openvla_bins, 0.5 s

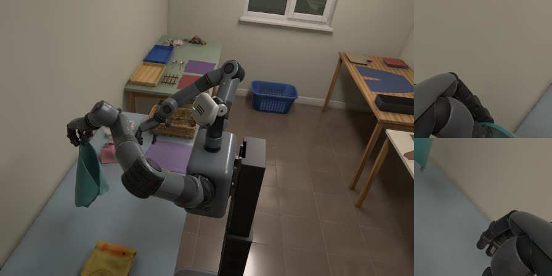R -301 18 1689, -9 81 58, -99 -1 -14, 42, tips 17 17 124, 26 76 125, 6 76 125, -15 76 121. L -480 9 1288, -24 76 61, 88 43 -19, 0, tips 14 -36 124, 24 -49 124, 6 -52 126, -13 -48 121. Base. Camera 2098, 9 -82 -57

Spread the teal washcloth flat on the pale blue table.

128 128 128 128 128 128 111 128 128 128 128 128 128 128 128 128 128 128 128 128 128 128 128 128 128 0 128 128 128 128 128 128 128 128 128 128 128 128 128 128 126
